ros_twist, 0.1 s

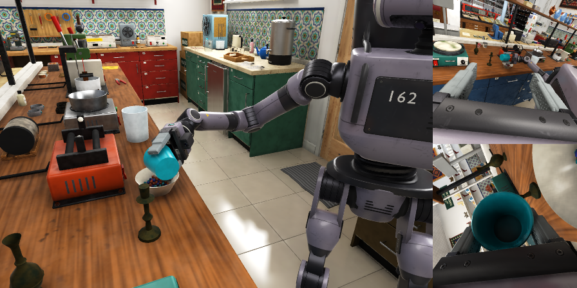R 421 -567 116, 97 12 -20, -22 21 -95, 75. L 311 86 375, 24 -97 -10, -96 -25 10, 94. Camera 941 -210 457, -84 -34 -42, -38 92 1

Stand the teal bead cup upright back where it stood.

right_twist: {linear: {x: 0.006, y: 0.020, z: 0.001}, angular: {x: -0.63, y: 0.24, z: 0.17}}
right_gripper: {position: 0.066}
left_twist: {linear: {x: 0.000, y: 0.000, z: 0.000}, angular: {x: 0.00, y: 0.00, z: 0.00}}
left_gripper: {position: 0.094}
